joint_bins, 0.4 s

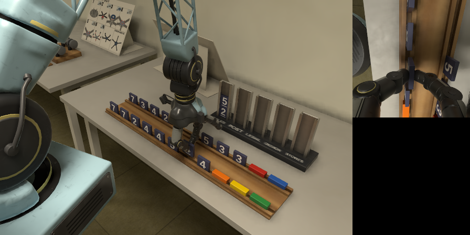R joints 10 39 -1 129 -2 5 10, 565 -98 76, 11 -3 -99, 94 -32 11, 2, tips 0 -14 175, 30 117 164, 0 11 177, -30 119 161. Torso joints 546. Camera -118 -383 678, 74 36 -56, 43 -90 0

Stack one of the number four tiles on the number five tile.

128 112 129 106 129 166 128 0 128 128 128 128 121 132 128 128 128 128 121 133 128
